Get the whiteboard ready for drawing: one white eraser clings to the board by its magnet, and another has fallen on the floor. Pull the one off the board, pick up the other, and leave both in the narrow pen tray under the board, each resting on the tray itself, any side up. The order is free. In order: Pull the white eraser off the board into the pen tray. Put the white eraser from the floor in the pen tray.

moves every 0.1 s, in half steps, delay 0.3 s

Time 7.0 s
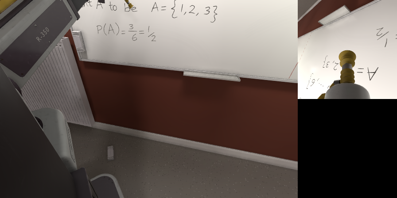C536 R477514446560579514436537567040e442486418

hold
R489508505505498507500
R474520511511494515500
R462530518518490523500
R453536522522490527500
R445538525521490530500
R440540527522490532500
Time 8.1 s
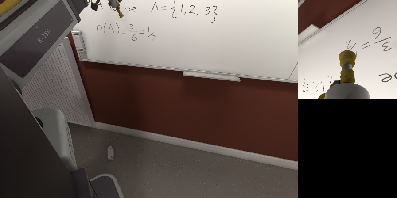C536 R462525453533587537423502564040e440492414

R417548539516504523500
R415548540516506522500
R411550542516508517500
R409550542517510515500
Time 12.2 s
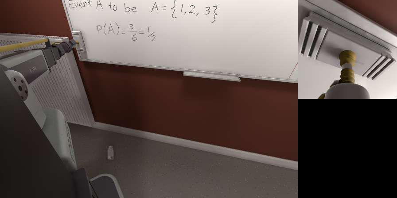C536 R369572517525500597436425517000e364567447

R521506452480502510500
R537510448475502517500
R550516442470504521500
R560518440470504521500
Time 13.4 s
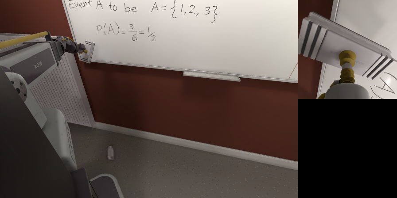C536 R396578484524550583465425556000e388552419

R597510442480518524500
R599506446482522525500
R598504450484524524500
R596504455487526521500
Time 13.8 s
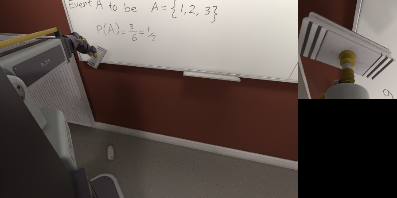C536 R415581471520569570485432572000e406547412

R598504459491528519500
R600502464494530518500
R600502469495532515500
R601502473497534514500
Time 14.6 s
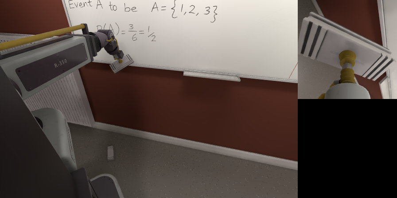C536 R458583453520584551534445576000e440542404

R609502496512528508500
R610502497515524509500
R610502499519522509500
R611502501523518508500
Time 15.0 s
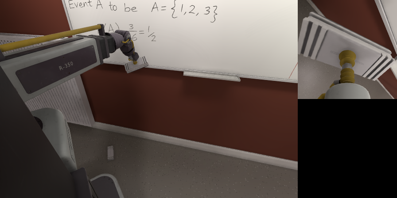C536 R480584450524584550555446564000e458543404

R611504501525514507500
R611504501528512505500
R612502503533510506500
R612502503535506505500
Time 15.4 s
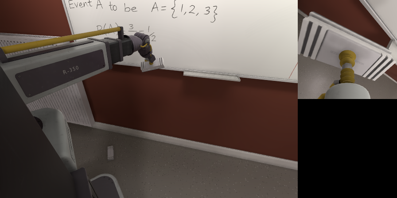C536 R504584450527578557568443546000e477546402

R612504503536504504500
R611506506536502504500
R606506505538502503500
R603508507538500502500
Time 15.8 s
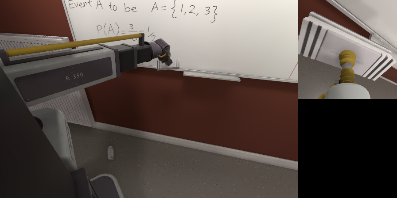C536 R528585450527565571574438528000e497552398

R599512508539500501500
R590518512539498499500
R581522512539498499500
R571524514536498498500
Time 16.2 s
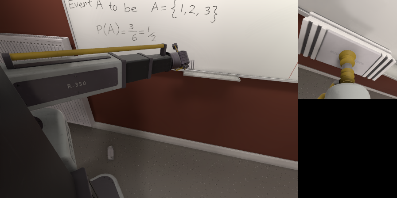C536 R548586451527546584575435512000e519562395

R563528517535498496500
R546528517530500494500
R531524517524500494500
R514516512514500496500
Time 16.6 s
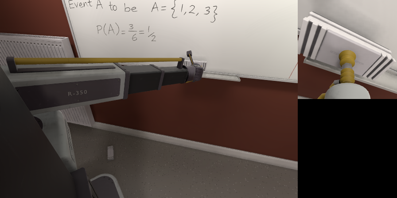C536 R569591454525518595575434492000e537577394

R504504505506500500500
hold
hold
R500510500
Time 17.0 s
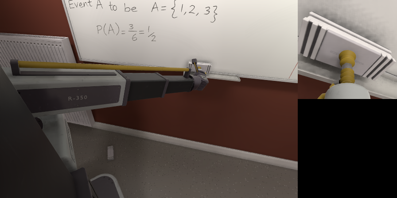C536 R576596457525501597573434481000e544589397

R503518501499500498500
R503522501
R502520499
R500516500
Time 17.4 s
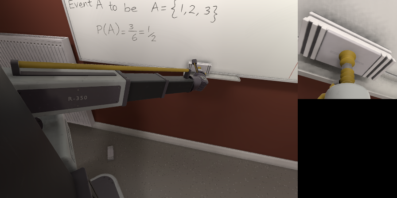C536 R576597457525500597573434481000e544590397

R500510500
R500506500
hold
hold
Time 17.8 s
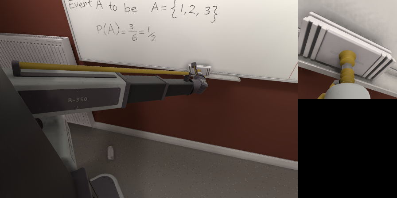C536 R577601457525500597573434481000e545594397

R500502500500500500530
hold
hold
hold
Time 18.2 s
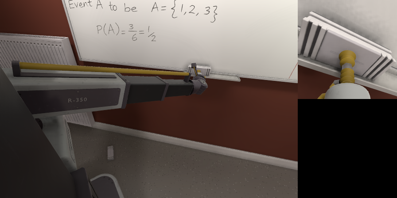C536 R577602457525500597573434481000e545594398

hold
hold
R497500493
R493500479
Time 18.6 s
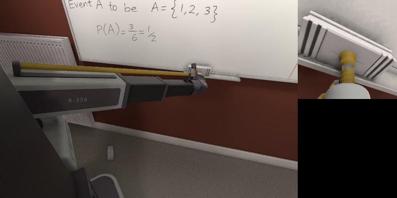C536 R577602457525500597573434481040e545595397

R482502468493500499500
R467510468481500497500
R452520474472500495500
R439528480466500492500
R428534485462498492500
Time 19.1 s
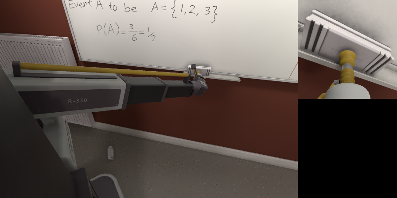C536 R575602454525501597573434482040e543594394

R417540489462496492500
R412544491461496490500
R406548494463494489500
R403548495465490489500
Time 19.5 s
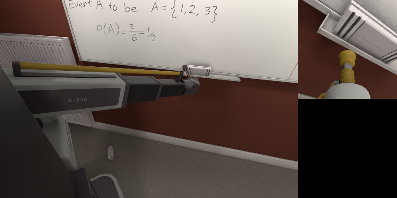C536 R563608449526522594569428499040e531589390

R401548496464488487500
R400546499466486486500
R398546500468484485500
R398546500468482485500
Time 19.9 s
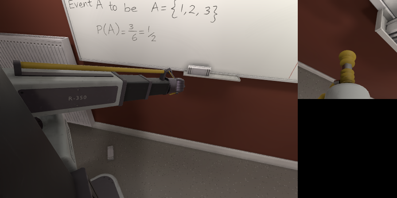C536 R543618447524545586563425522040e513588391

R398546500470480485500
R397542502472480486500
R398540504472478486500
R394540506474478485500
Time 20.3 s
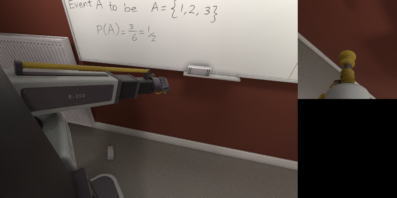C536 R524626447521560577552426543040e495589394

R394538506477478486500
R398534504480478489500
R400532505481478491500
R403530506483480490500
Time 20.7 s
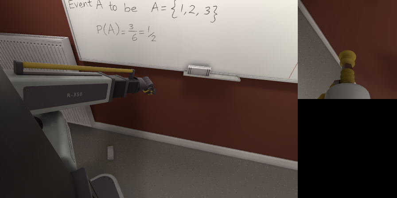C536 R499637448518574565533433567040e476591398

R409528506487482490500
R416524507490484491500
R424520506490486491500
R437516505491488493500
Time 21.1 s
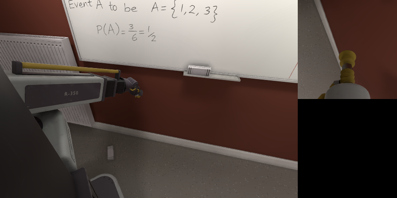C536 R477644449515581557517441579040e459594402

R450512504493490494500
R467508503494492496500
R484504503
hold
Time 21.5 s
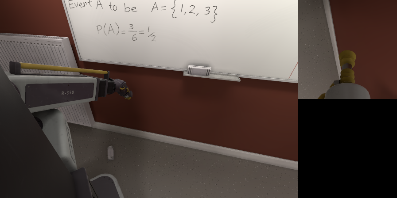C536 R461648450515584552504447585040e446596404

hold
hold
R500504500
R500512500e499514498
R500522500e499524498
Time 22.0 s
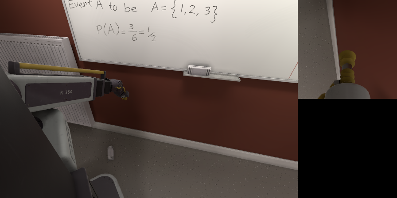C536 R457649450515585550500449586040e442597405

R500530500e499532498
R500538500e499540498
R500546500e500546500
R500552500e500552500
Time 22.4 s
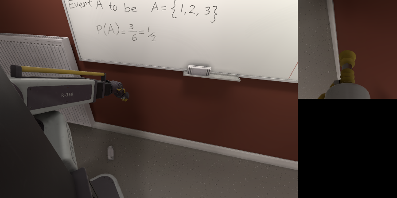C536 R457653450515585550500449586040e442599405

R500548500e500548500
R500546500e500546500
R500544500e500544500
R500542500e497544499
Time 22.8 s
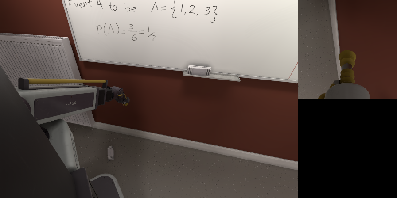C536 R457663450515585550500449586040e442609405

R500542500e497544499
R500540500e500542500
R500542500e499544498
R500540500e497542499
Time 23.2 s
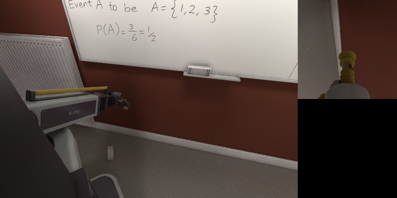C536 R457671450515585550500449586040e442619405

R500540500e497542499
R500538500e500540500
R500544500e500546500
R500546500e500548500
